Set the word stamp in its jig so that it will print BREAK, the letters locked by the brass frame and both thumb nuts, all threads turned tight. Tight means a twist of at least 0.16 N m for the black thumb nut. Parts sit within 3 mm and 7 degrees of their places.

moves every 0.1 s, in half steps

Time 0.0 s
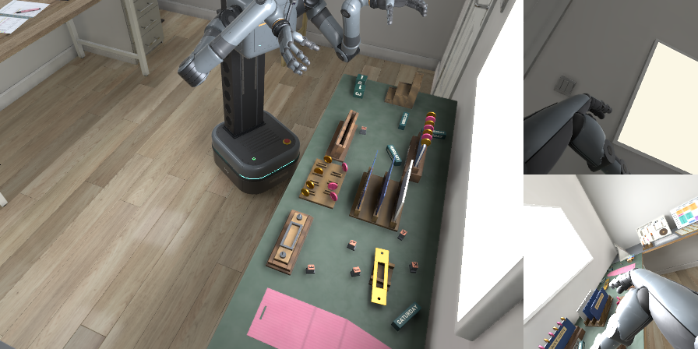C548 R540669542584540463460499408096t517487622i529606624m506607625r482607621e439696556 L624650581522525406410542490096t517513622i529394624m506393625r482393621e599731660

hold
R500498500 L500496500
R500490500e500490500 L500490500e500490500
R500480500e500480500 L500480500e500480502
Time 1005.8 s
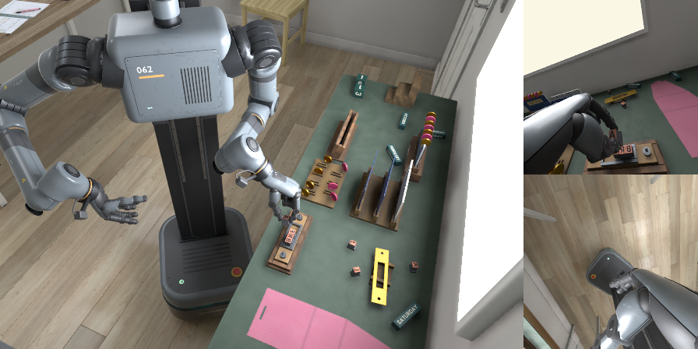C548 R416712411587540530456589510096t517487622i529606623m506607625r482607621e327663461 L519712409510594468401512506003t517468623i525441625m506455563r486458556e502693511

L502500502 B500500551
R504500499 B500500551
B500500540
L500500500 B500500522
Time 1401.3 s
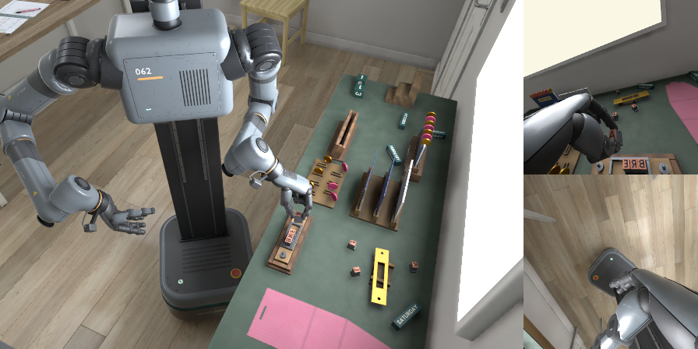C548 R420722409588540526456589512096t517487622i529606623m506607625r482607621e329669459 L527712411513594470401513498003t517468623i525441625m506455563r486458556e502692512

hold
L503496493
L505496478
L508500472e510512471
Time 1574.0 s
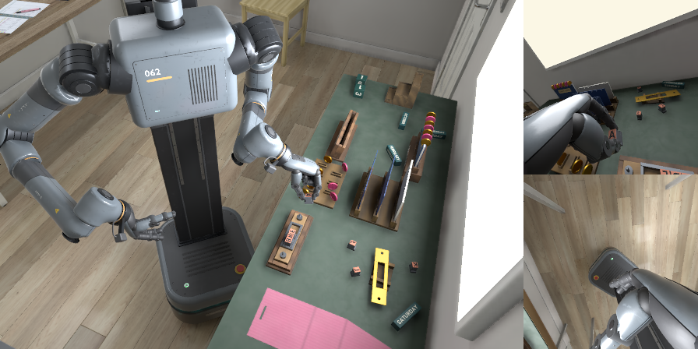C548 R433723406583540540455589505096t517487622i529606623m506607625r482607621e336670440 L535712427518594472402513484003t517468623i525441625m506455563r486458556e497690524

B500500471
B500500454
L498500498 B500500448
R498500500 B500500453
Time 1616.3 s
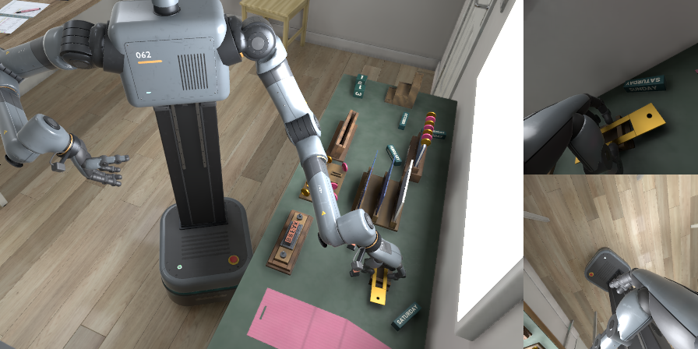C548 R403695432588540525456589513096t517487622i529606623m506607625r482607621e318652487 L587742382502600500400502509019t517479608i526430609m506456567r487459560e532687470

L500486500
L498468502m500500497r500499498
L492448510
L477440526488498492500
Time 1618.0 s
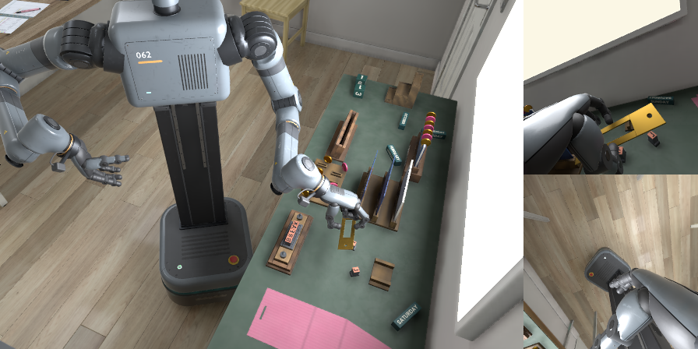C548 R403695431588540525456589513096t517487622i529606623m506607625r482607621e318652487 L562720406525591468404527502019t517479608i526431610m506455563r486457556e521694511

B500500481
R498500500500502500500 B500500462
L496498499 B500500449
B500500448
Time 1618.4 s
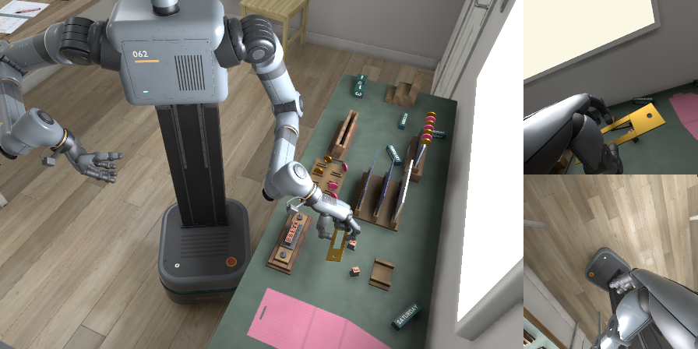C548 R397695435590540515458589517096t517487622i529606623m506607625r482607621e318652499 L552721394521591466404527511019t517479608i526431610m506455563r486457556e522694503

B500500459
B500500479
L504500501
hold
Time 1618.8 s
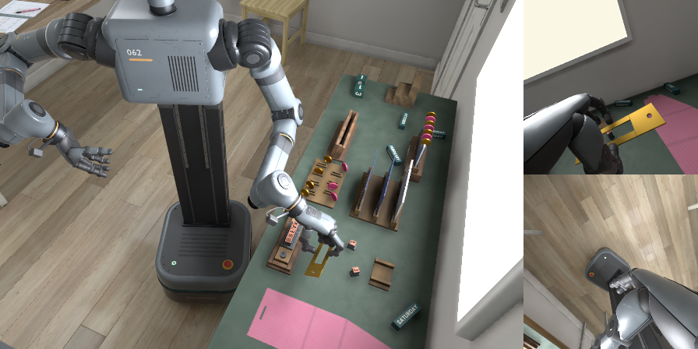C548 R391695439591540508460589521096t517487622i529606623m506607625r482607621e318652510 L543720385519591464406527519019t517479608i526431610m506455563r486457556e521694496

hold
R500500500
hold
hold
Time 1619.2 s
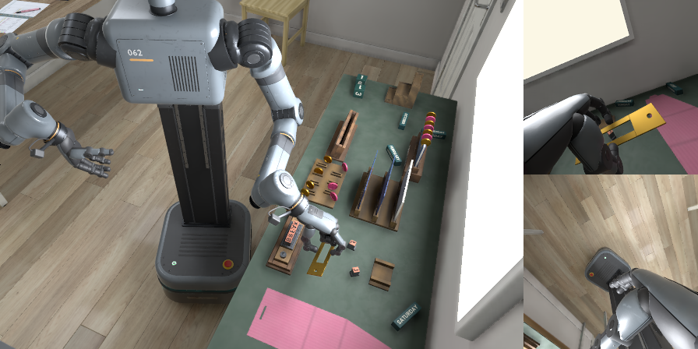C548 R392695438591540508459589520096t517487622i529606623m506607625r482607621e318652509 L544720386519591464405527518019t517479608i526431610m506455563r486457556e521694497

hold
L497500505505514495500
L492498510510530491500
L489498517515552486500
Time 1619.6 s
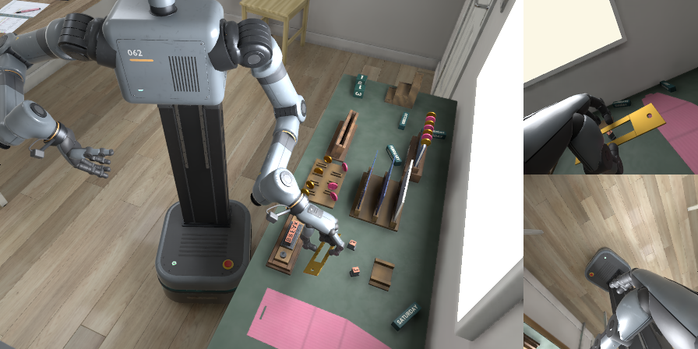C548 R392695438591540508459589521096t517487622i529606623m506607625r482607621e318652509 L543721387518592466409529530019t517479608i526431610m506455563r486457556e524692500

L484498520518570479500e576436561
L483500524519580477500e587418558
L481502525520582479500e587404548
L481500523518582481500e585392532
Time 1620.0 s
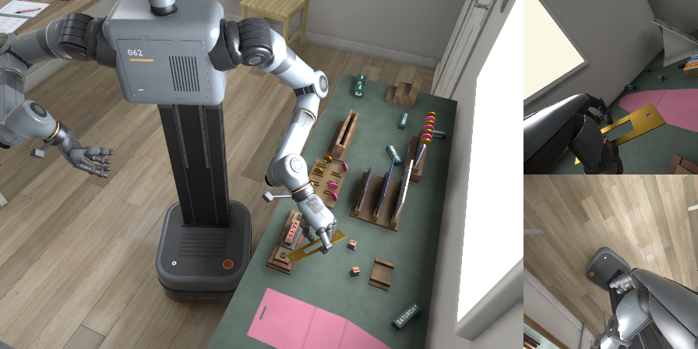C548 R392695439591540508459589520096t517487622i529606623m506607625r482607621e318652509 L539722392515595471446532578019t517479608i526431610m506455563r486457556e542675512

L481500523518584481500e585380511
L483500522518584481500e580370490
L483500522519584483500e570366467
L483500522517584486500e559364443
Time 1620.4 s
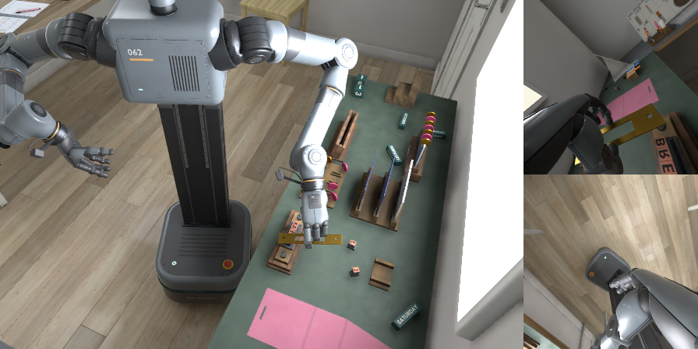C548 R392695439591540508459589520096t517487622i529606623m506607625r482607621e318652509 L534723398512597477508522597019t517479608i526431610m506455563r486457556e559648510

L483502522518584488500
L482502521518584488500
L480504519516584488500
L483504516512574491500
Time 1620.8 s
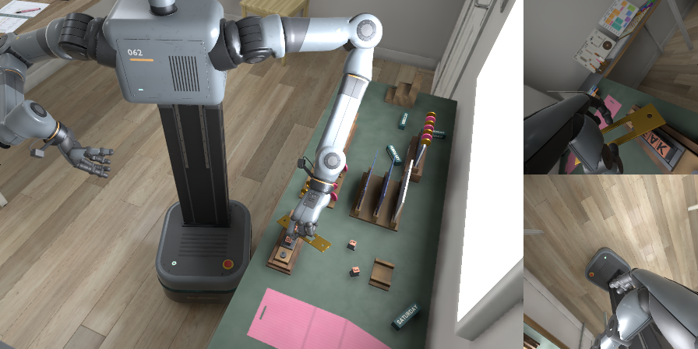C548 R392695438591540508459589521096t517487622i529606623m506607625r482607621e318652509 L530724404509598483567507574019t517479608i526431610m506455563r486457556e566622492

L489500513511564495500e499458434
L491500514514558497500e499494453
L491504516516558498500e503522470
L489508517518568500500t502493498i499509496e503554470
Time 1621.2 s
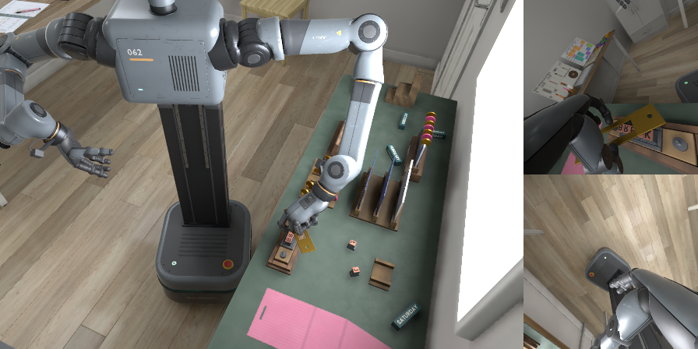C548 R392695438591540508459589521096t517487622i529606623m506607625r482607621e318652509 L528725407505599489593499537019t517479608i526431610m506455563r486457556e566620481

L486512518521576501500
L485520516519572502500
L486526511513562503500
L491526506507536503500
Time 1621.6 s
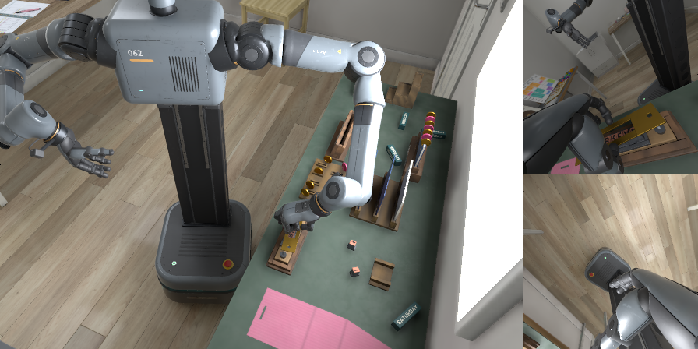C548 R392695438591540508459589521096t517487622i529606623m506607625r482607621e318652509 L525729411501600500599499485019t518479609i526431610m506455563r486457556e565635473

L496522501502512500500
L498514500
hold
hold
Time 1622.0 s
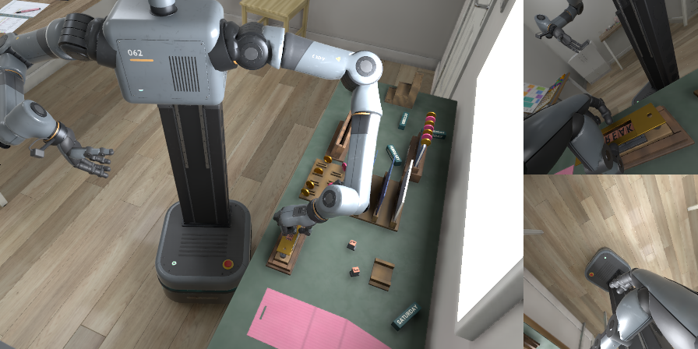C548 R392695439591540508459589520096t517487622i529606623m506607625r482607621e318652509 L525733412501600501598499479019t518479609i526431610m506455563r486457556e565639472

hold
L498500498504502499500
L498500498506506499500
L500502498
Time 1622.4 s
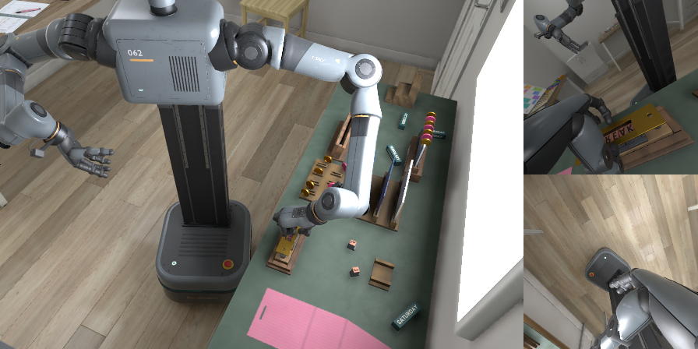C548 R392695438591540508459589521096t517487622i529606623m506607625r482607621e318652509 L525733411502600504597499477019t518479609i526431610m506455563r486457556e564640470

L500504500
L500504502
L500504500
L498506500
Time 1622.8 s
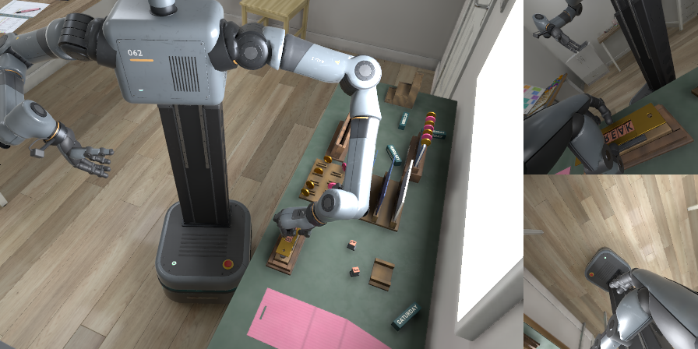C548 R392695439591540508459589520096t517487622i529606623m506607625r482607621e318652509 L525734411502600504597499477019t518479609i526431610m506455563r486457556e564641470

L498504500
hold
hold
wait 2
L502502500
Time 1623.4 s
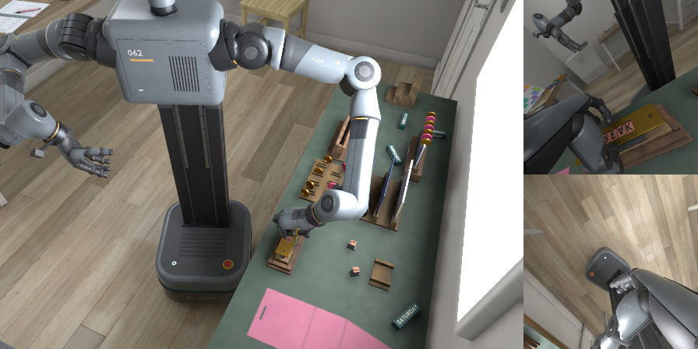C548 R392695438591540508459589521096t517487622i529606623m506607625r482607621e318652509 L525735411502600504597499477019t518479609i526431610m506455563r486457556e564642470

L502504500
L500504502
L500504502
L500504500
